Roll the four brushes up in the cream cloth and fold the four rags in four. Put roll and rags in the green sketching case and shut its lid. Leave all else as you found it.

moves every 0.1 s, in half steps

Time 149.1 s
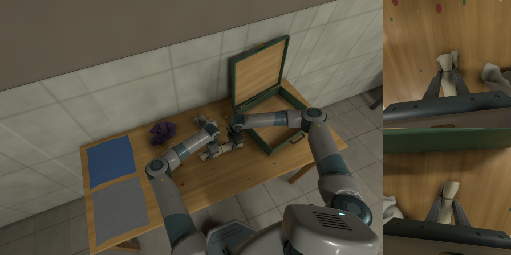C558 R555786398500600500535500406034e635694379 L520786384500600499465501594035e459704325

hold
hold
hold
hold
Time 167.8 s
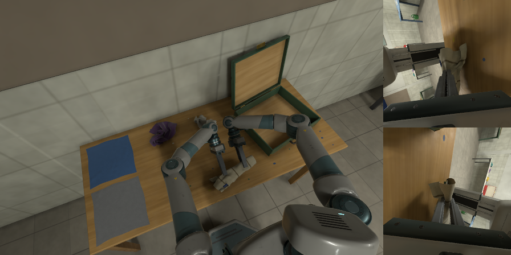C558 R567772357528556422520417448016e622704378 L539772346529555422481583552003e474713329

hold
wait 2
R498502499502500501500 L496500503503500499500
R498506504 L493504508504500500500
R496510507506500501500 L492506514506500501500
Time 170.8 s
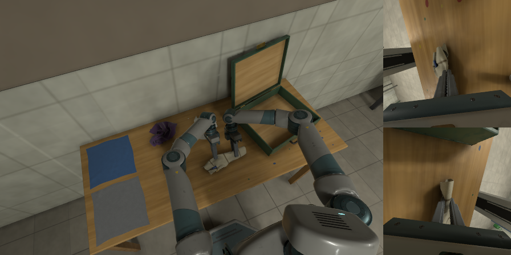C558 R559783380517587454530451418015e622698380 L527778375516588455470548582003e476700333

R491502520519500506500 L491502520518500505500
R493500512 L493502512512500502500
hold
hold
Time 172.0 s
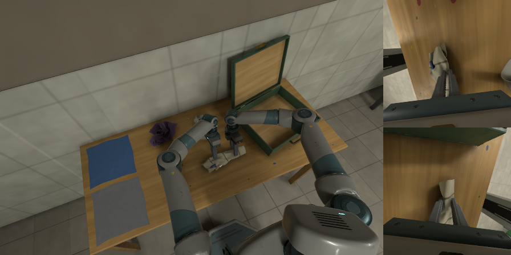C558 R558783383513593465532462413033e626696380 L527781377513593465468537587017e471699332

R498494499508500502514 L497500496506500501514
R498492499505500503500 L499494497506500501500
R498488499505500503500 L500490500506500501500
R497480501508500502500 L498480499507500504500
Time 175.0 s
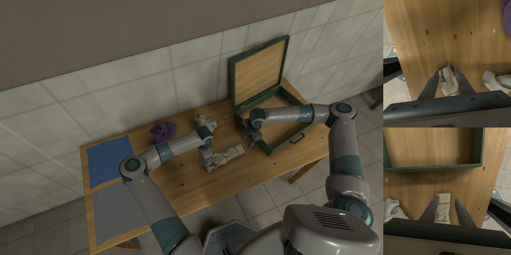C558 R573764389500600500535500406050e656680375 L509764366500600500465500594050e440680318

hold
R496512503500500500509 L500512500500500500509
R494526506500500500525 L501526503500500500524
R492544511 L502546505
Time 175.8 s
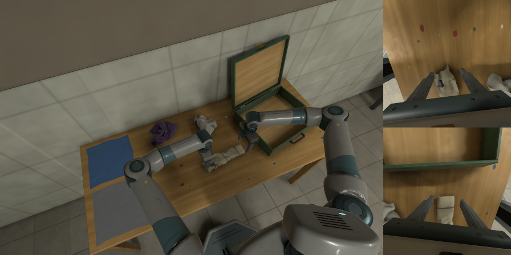C558 R571775393500600499535500406084e652686376 L509775368500600500465500594084e442688319

hold
L501504498
hold
hold
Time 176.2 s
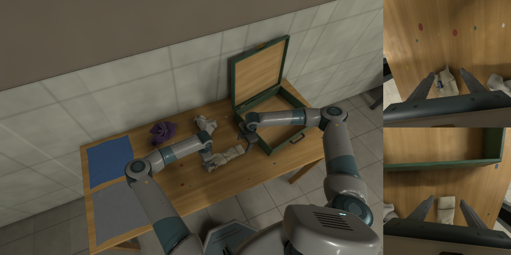C558 R571776393500600500535500406084e652687376 L509777368500600500465500594084e443689319

hold
R491500500496500498497 L511498506496500500497
R481500501491500495496 L522500514490500497500
R467500502485500494497 L536500526484500496497
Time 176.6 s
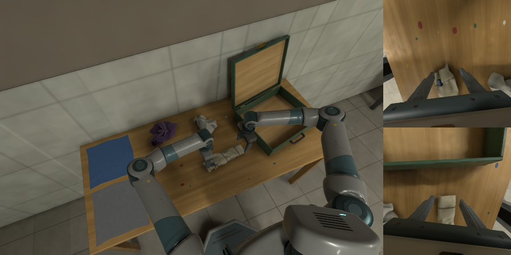C558 R569777393501600497535497406078e650688376 L511777370501600497465503594078e445689320

R461502504482500492500 L543502535481500494500
R455502503479500493497 L548502538479500493497
R455502503479500493500 L550502539480500491500
R455500503479500493497e419508515 L551502537480500491497e582518538
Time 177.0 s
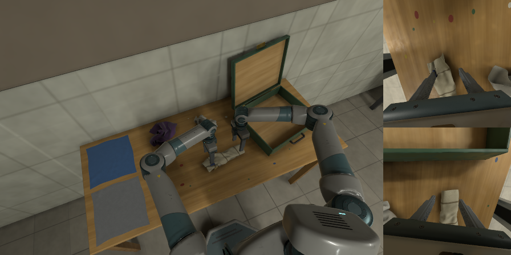C558 R562777394506599485534484408072e639689379 L519777377505599485466516592072e456692326

R458500502482500492500 L550502534482500492500e586516538
R467506502485500494497 L540506527485500494497
R478512499490500497500 L527510517491500495500
R490516497495500497497 L513516505496500498497
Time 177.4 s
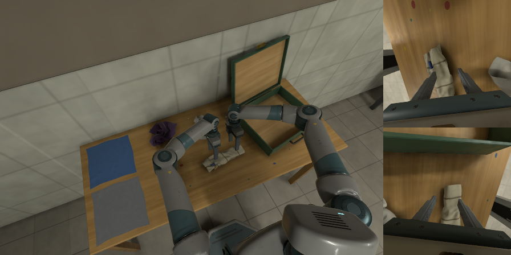C558 R557779395509597476534475409066e629691380 L525779381509597476467526591066e467695331

R496520495 L505518498
R498520495500500500497 L500522496500500500497
R500524496 L501522494
R500522496500500500497 L501524494500500500497
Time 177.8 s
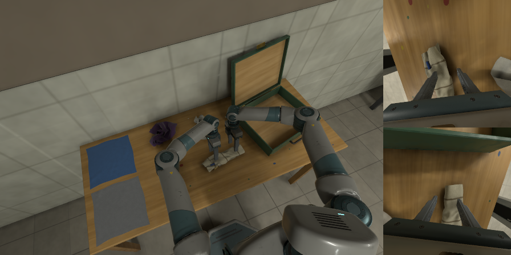C558 R557783394509597476534474410060e627693380 L526783381509597476467526591060e469697331

R501522494 L501522494
R500518496500500500497 L500520496502500501497
R500516496 L500516496
R500510496502500501497 L500514496500500500497
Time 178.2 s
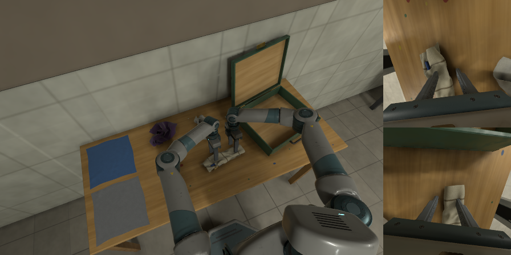C558 R557786394509597475534474410054e627695380 L526785381509597476467526591055e470699331

hold
R499502497500500500497 L497510496502500501497
L498508495
R498500499500500500497 L498508495502500501497
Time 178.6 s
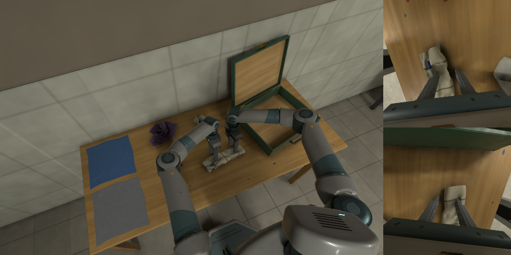C558 R557786394509596475534474410049e627696380 L526786381509596475467527590049e470700331

hold
R499500497503500499497 L499506497502500501497
hold
R499498497501500498497 L499502497502498501497
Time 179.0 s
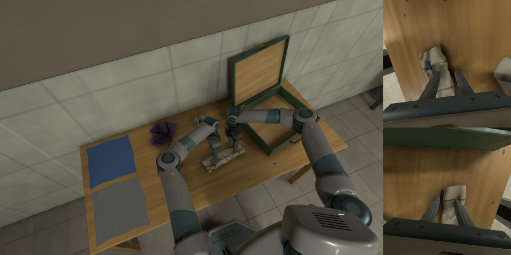C558 R557786394509597476534474409043e627696380 L526786381509596475467527590044e470700331

R501498498500500500500
R500500500500500500497 L499504497502500501497
hold
R498500499502500501497 L499502497502500501497
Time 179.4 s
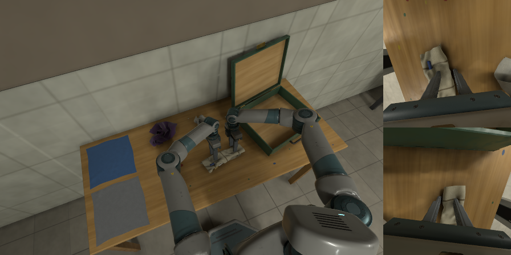C558 R557786394509596475534474410037e627696380 L526786380509596475466526590038e470700331

hold
R499500497502500501497 L497502496502500501497
hold
R501500498500500500497 L496504498502500501497
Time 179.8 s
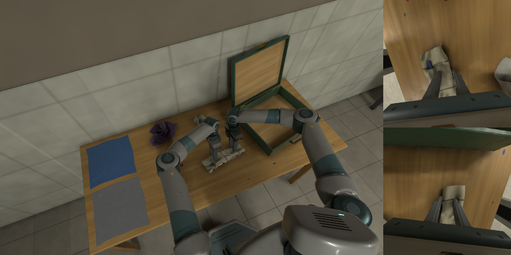C558 R557786394509597476534474410032e627696380 L526786380509597475466526591033e470700331

hold
R498500499500500500497 L498504499500500500497
R498500499
R499502497501500498497 L498504499502500501497
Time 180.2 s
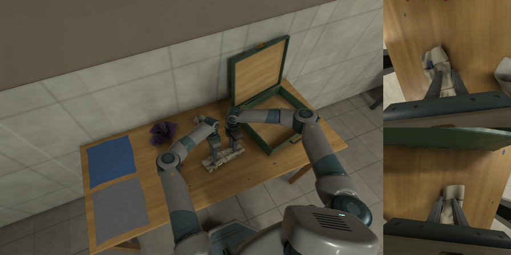C558 R557786394509597475534474410027e627696380 L526786380509596475467527590029e470700331

hold
R499500497501500498497 L498504499502500501497
hold
hold
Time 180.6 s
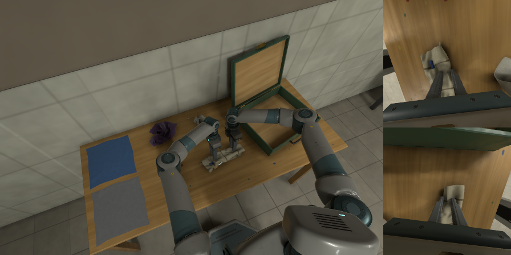C558 R557786394509597476534474410024e626696380 L526786380509596475467527590026e470700331

hold
R499502497500500500497 L499504497502498501497
R499502497502500501497 L499504497502498501497
R499502497500500500497 L496506498502500501497
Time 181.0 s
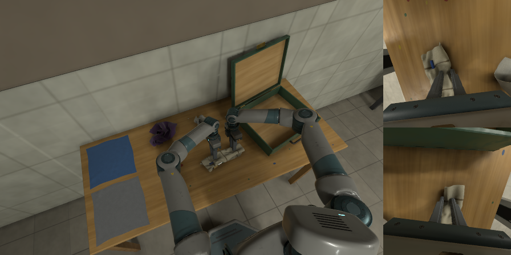C558 R557786394509597476534474409019e626696380 L526786380509596475466527590022e470700331

hold
R499502497500500500500 L498506499503500499497
hold
R499502497500500500497 L498506499502500501497
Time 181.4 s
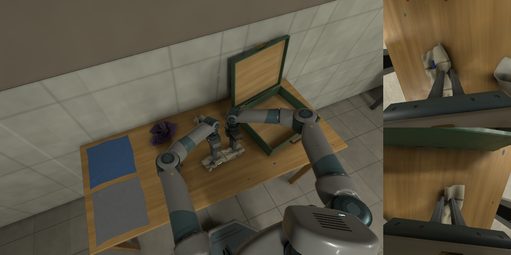C558 R557786394509597476534474410017e626696380 L526786380510596475467526590018e470700331

R501502498500500500497
R502502496500500500497 L498506499502500501497
hold
L496508498502498501497
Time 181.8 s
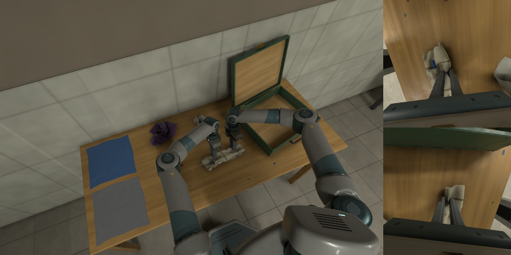C558 R557786394509597476534474410015e627696380 L526786380509596475467526591014e470700331

R499502497
R499502497500500500497 L498508499502500501497
R499502497500500500497
R499502497500500500497 L498508499502500501497
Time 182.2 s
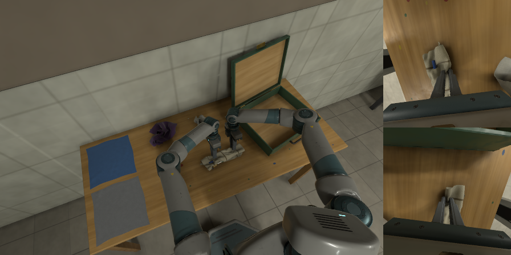C558 R557786394509597476534474410012e627696380 L526785380509596475467526590009e470700331

hold
R499502497500500500497 L496508498502500501497
hold
R499502497500500500497
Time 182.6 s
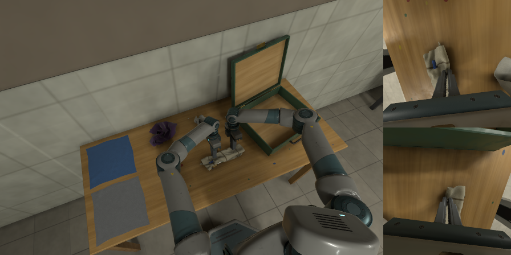C558 R557786394509597476534474410002e627696380 L526785380509596475467526591007e470700331

hold
hold
hold
R500496496 L496504498
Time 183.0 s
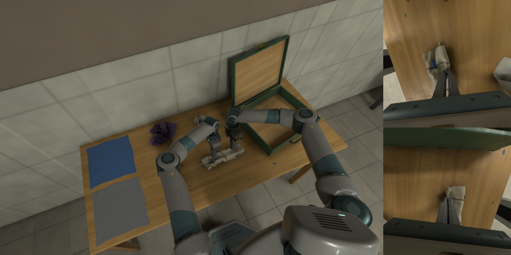C558 R557786394509597476534474410002e627696380 L526785380509596475467526591007e470700331

R500490496502500501500e502488501 L497498496504498500500
R500480496504500500500 L497488496506498501500
R502472496506500501500 L498478495508500502500
R501466494508500502500 L501470494508500502500
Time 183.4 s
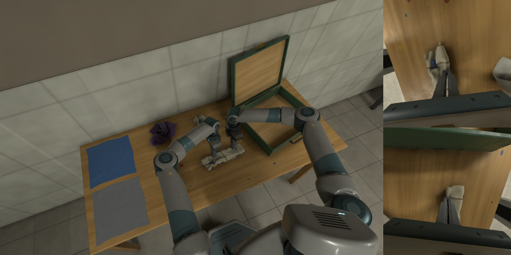C558 R557784394509597478534476409002e628693380 L526784380508597478466523591006e468698331

R502466492510500503500 L502466492510500503500e486472501
R502466488511500504500 L504466489511500504500
R503468486513500505500 L504468484513500505500
R504466484517500507500 L504468480515500506500
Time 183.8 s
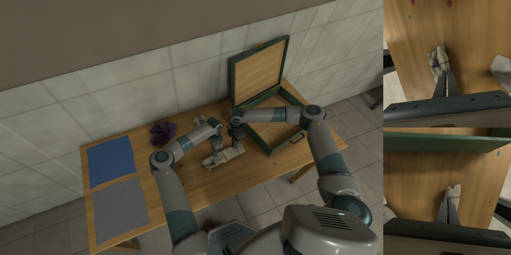C558 R558778392506599485535484408002e632690380 L527779379506599485466516593006e464693330

R503466481517500507500 L505468478517500507500
R506466481518500508500 L505468478517500507500
R504468480517500507500 L505468478518500505500
R505472482515500506500 L505474482516500504500
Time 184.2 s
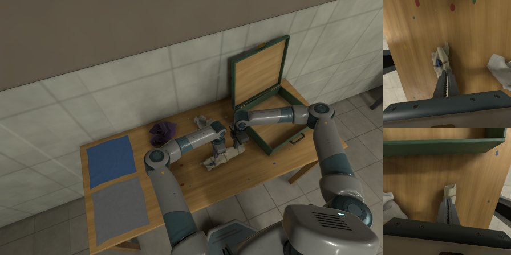C558 R559773389502600495535495406002e639686379 L528774375502600495465505594006e460689329

R503476486513500505500 L504478484513500505500
R501484489
L499492493504500502500
hold
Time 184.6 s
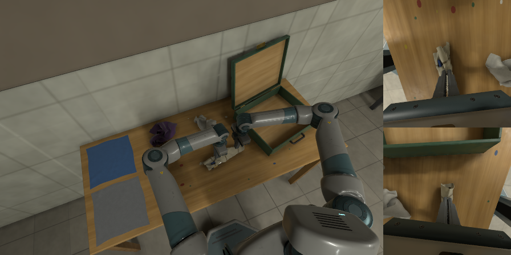C558 R559771388500600500535500406002e642685379 L528772374500600500465500594006e459686329

R499498497 L499498497
hold
hold
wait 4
L497508501500500500504
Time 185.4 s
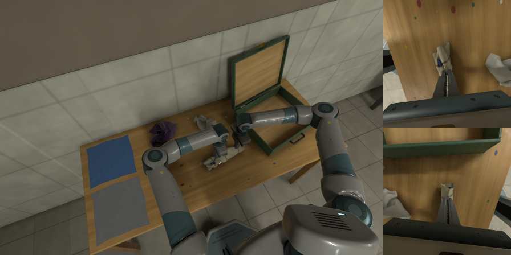C558 R559771388500600500535500406002e642685379 L528772374500600500465500594006e459686329

L496518503
L494530506500500500504
L495536509
L494538511
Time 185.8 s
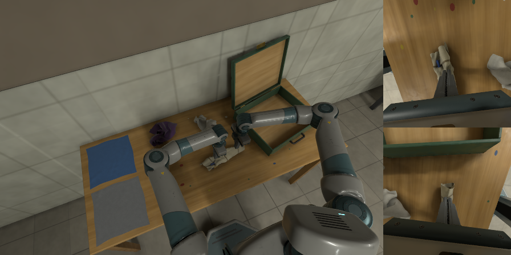C558 R559771388500600500535500406002e642685379 L528777376500600499465501594002e459689329

L497536510503500499510
L497526505
L499514502502500501512
hold
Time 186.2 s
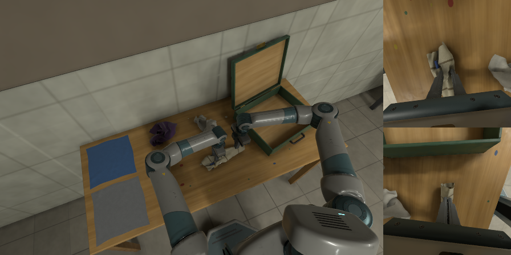C558 R559771388500600500535500406002e642685379 L527781377500600500465500594025e460692329

L496496498500500500506
L493482496e494486499
L487466495500500500504
L478456490
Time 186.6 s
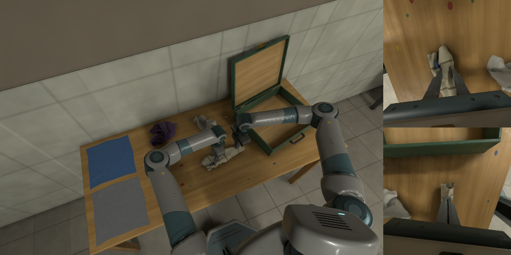C558 R559771388500600500535500406002e642685379 L526778377500600500465500594035e459690329

L469458485
L451470478
L435484473501500498504
L424494468
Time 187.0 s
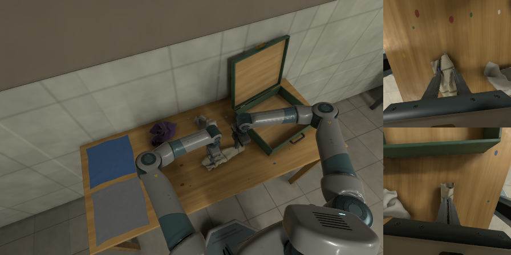C558 R559771388500600500535500406002e642685379 L518774373500600500465500594039e452687325

L420498467
L424498468e440494460
L434498471e450494466
L457498479e469492478
